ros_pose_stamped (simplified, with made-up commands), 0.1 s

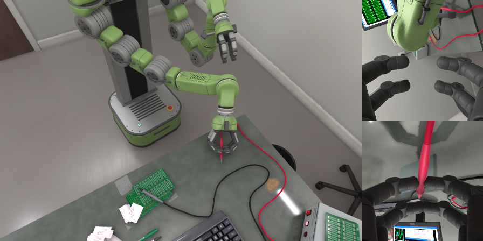R 771 -38 38, 55 -39 -74, 58 81 0, 5, tips 18 -11 130, 18 9 130, -18 6 130, -18 -6 130. L 551 144 250, 84 -36 -41, -25 41 -88, 32, tips 18 24 131, 18 -24 131, -18 -24 131, -18 24 131. Camera 991 -416 865, -44 33 -84, 58 82 3
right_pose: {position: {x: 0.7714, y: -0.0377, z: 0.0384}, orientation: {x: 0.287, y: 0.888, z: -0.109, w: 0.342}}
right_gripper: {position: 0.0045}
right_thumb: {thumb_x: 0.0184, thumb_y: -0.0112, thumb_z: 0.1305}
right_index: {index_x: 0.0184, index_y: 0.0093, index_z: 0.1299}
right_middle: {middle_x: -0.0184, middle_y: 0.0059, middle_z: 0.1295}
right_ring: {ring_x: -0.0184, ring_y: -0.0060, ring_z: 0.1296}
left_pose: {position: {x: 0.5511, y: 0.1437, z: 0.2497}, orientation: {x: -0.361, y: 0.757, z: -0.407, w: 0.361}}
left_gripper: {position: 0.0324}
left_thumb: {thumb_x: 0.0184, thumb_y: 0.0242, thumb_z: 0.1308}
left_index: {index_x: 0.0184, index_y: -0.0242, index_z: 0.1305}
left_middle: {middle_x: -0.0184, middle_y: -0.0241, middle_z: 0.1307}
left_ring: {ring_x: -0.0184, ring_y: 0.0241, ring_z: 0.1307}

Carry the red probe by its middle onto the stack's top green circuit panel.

right_pose: {position: {x: 0.7718, y: -0.0804, z: 0.0645}, orientation: {x: 0.280, y: 0.870, z: -0.124, w: 0.387}}
right_gripper: {position: 0.0000}
right_thumb: {thumb_x: 0.0184, thumb_y: -0.0052, thumb_z: 0.1275}
right_index: {index_x: 0.0184, index_y: 0.0013, index_z: 0.1259}
right_middle: {middle_x: -0.0184, middle_y: -0.0021, middle_z: 0.1256}
right_ring: {ring_x: -0.0184, ring_y: 0.0020, ring_z: 0.1256}
left_pose: {position: {x: 0.5508, y: 0.1435, z: 0.2499}, orientation: {x: -0.361, y: 0.758, z: -0.406, w: 0.362}}
left_thumb: {thumb_x: 0.0184, thumb_y: 0.0250, thumb_z: 0.1309}
left_index: {index_x: 0.0184, index_y: -0.0243, index_z: 0.1304}
left_middle: {middle_x: -0.0184, middle_y: -0.0239, middle_z: 0.1304}
left_ring: {ring_x: -0.0184, ring_y: 0.0239, ring_z: 0.1304}
